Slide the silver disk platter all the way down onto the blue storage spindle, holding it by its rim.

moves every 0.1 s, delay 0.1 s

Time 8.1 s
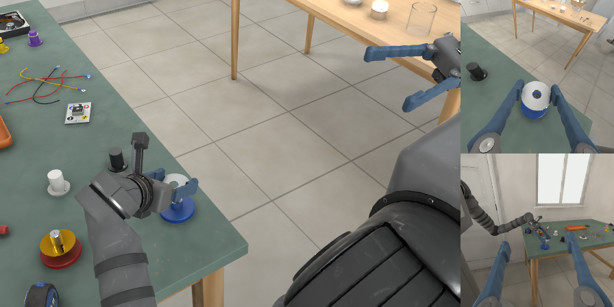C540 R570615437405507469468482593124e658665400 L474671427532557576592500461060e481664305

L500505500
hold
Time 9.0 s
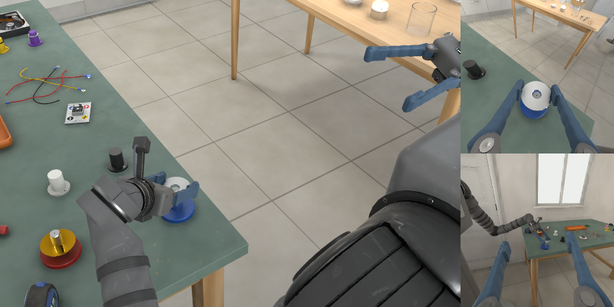C540 R570615437405507469468482593124e658665400 L474673427532557576592500461060e482665305

L500507500
L500509500
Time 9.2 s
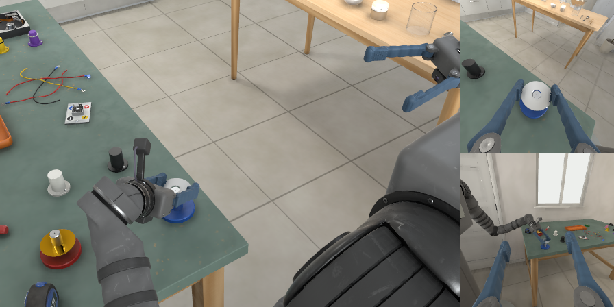C540 R570615437405507469468482593124e658665400 L474674427532557576592500461060e482665304

L500511500
L500514500
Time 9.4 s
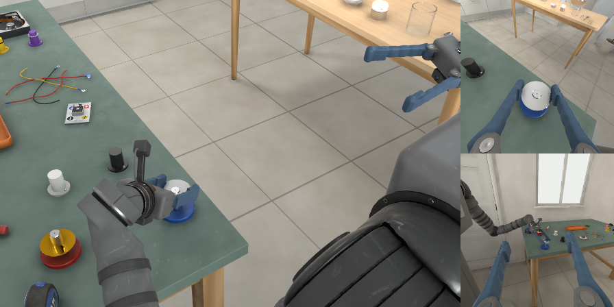C540 R570615437405507469468482593124e658665400 L474676427532557576592500461060e483665304

L500513500
L500512500
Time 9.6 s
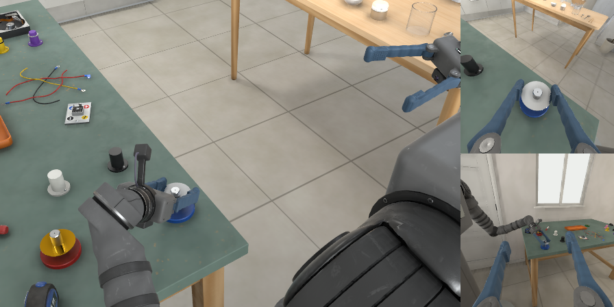C540 R570615437405507469468482593124e658665400 L474678427532557576592500461060e484666304

L500511500
L500508500
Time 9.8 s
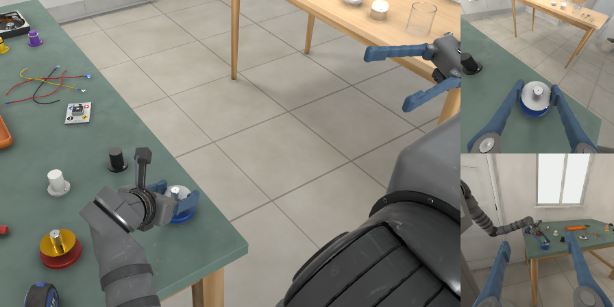C540 R570615437405507469468482593124e658665400 L474680427532557576592500461060e484666303

L500506500
hold
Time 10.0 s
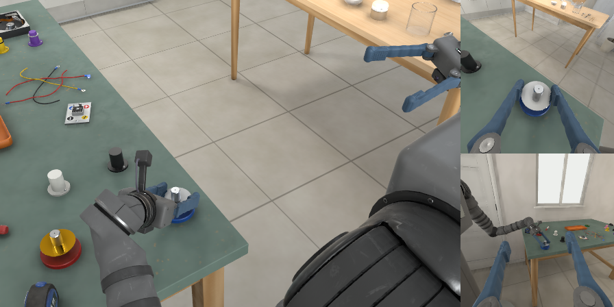C540 R570615437405507469468482593124e658665400 L474681427532557576592500461060e485666303

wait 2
L500502500499500500535
hold
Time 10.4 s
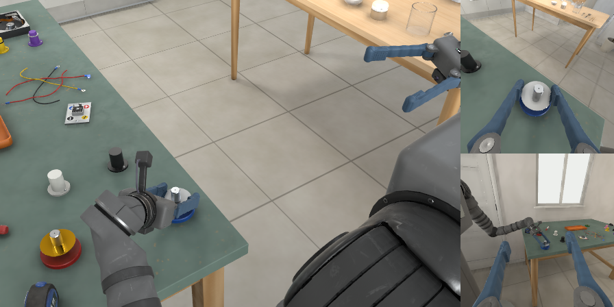C540 R570615437405507469468482593124e658665400 L474681427532557576592500461060e485666303

hold
hold
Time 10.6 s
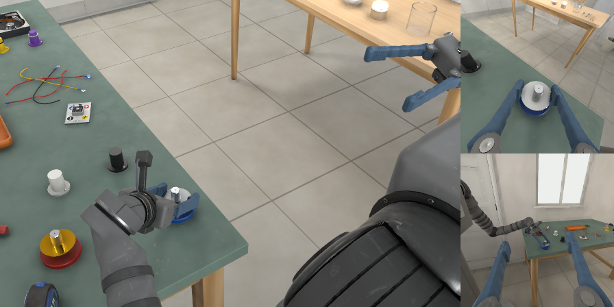C540 R570615437405507469468482593124e658665400 L474681427532557575592500461063e484666303

hold
hold
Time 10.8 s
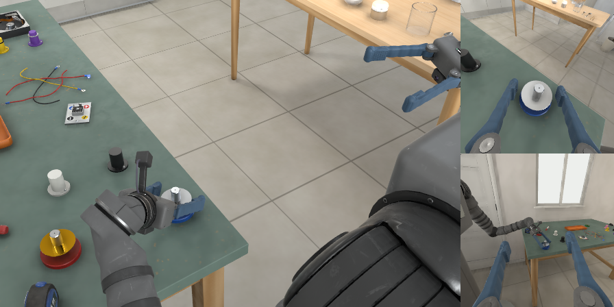C540 R570615437405507469468482593124e658665400 L474682427532557575592500461095e484666303

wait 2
L500497499
L499493498
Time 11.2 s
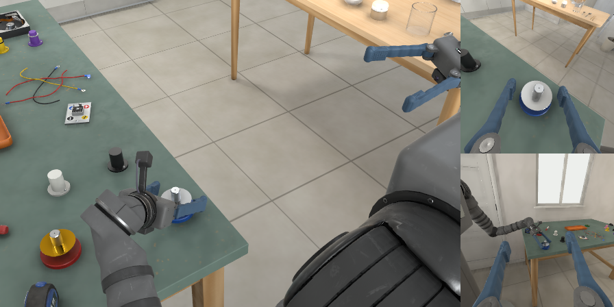C540 R570615437405507469468482593124e658665400 L474681427532557575592500461095e484666303

L498484494e497498497
L495474490
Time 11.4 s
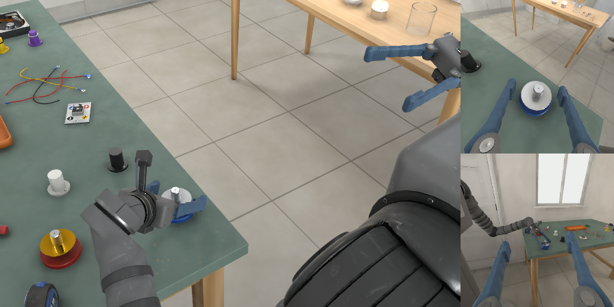C540 R570615437405507469468482593124e658665400 L474680426532557575592500461095e484666303

L493464482500500500529
L489457475
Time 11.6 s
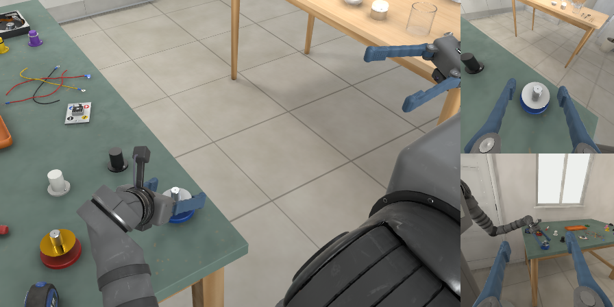C540 R570615437405507469468482593124e658665400 L473674424532557575592500461095e482665302

L488456470e481488480
L487460468
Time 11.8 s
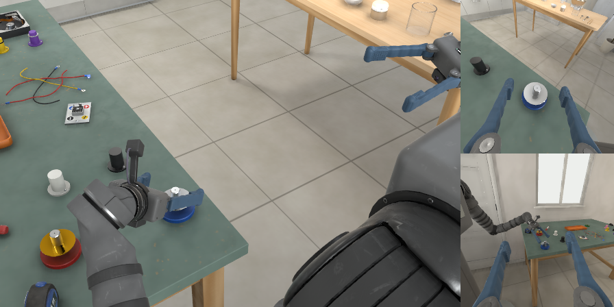C540 R570615437405507469468482593124e658665400 L471667419531557576592500461124e478663299

L489468472
L491477478
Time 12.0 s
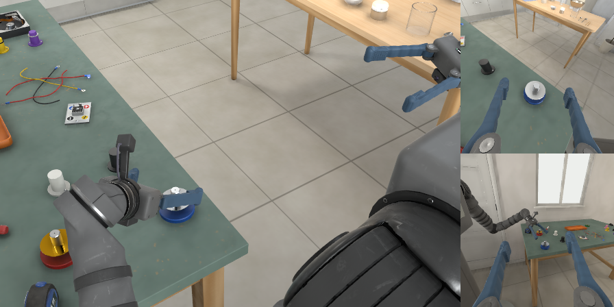C540 R570615437405507469468482593124e658665400 L469661414531558576592500461124e476661295

L495486486
L497493492
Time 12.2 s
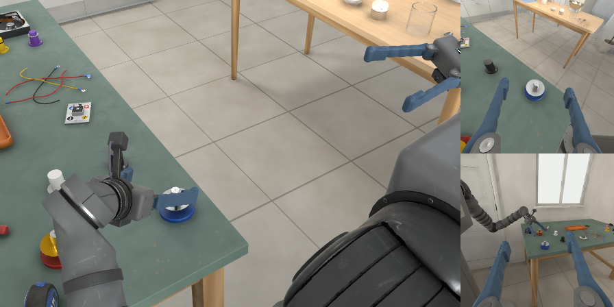C540 R570615437405507469468482593124e658665400 L468659411532557575592500461124e474660293

hold
hold
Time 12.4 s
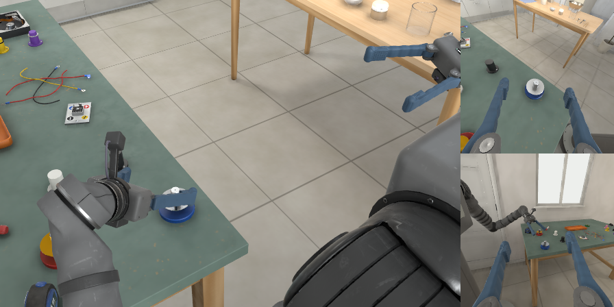C540 R570615437405507469468482593124e658665400 L467658411532557575592500461124e474659293

hold
hold
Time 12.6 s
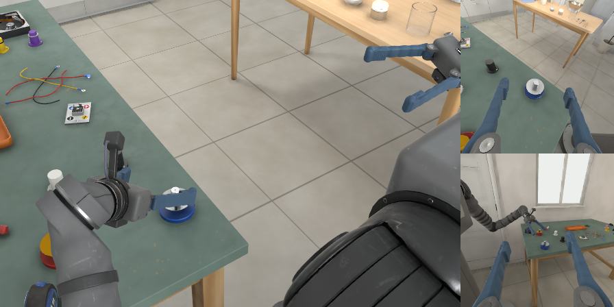C540 R570615437405507469468482593124e658665400 L467658411532557575592500461124e474659293

hold
hold
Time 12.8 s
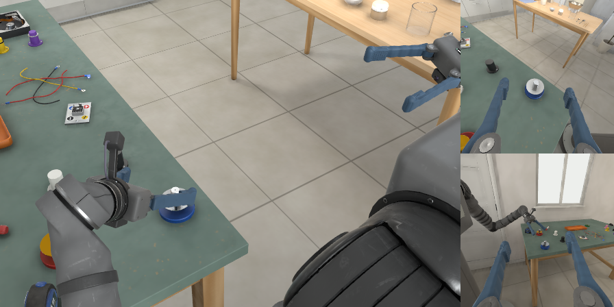C540 R570615437405507469468482593124e658665400 L467658411532557575592500461124e474659293

hold
hold
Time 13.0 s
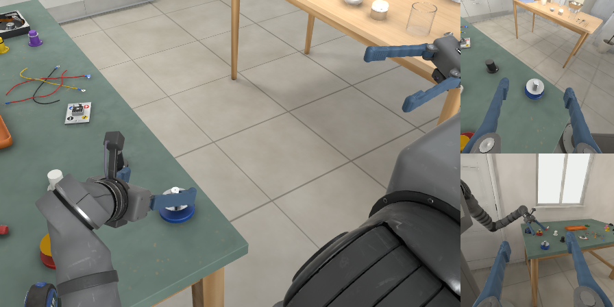C540 R570615437405507469468482593124e658665400 L467658411532557575592500461124e474659293

hold
hold
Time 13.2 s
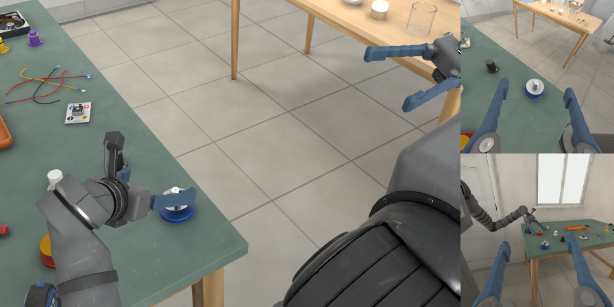C540 R570615437405507469468482593124e658665400 L467658411532557575592500461124e474659293

done
